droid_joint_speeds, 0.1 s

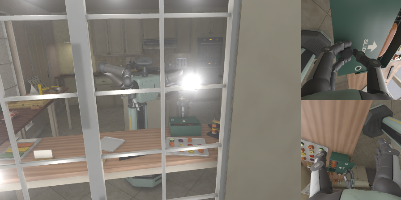R joints 5 132 3 119 -58 48 -31, 405 -380 256, 6 22 -97, -97 24 0, 126, tips 0 -75 145, 23 74 147, 0 74 147, -23 74 147. L joints 116 20 -113 100 -61 12 -48, 573 36 116, 19 -15 -97, 76 -60 24, 26, tips 0 12 145, 23 -8 147, 0 -32 147, -23 -6 145. Torso joints 690. Base. Camera 1792 -1294 784, -76 59 -28, 62 78 -3

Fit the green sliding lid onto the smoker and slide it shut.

[0.01, 0.00, 0.01, 0.01, 0.00, 0.00, 0.01, 0.00, 0.000, 0.000, 0.000, 0.000, 0.000, 0.000, 0.000, 0.000, 0.000, 0.000, 0.000, 0.000, -0.06, -0.79, -0.21, -1.21, -0.37, 0.79, -0.49, 0.91, 0.000, 0.000, 0.000, 0.000, 0.000, 0.000, 0.000, 0.000, 0.000, 0.000, 0.000, 0.000, -0.001, 0.000, 0.000, 0.00]
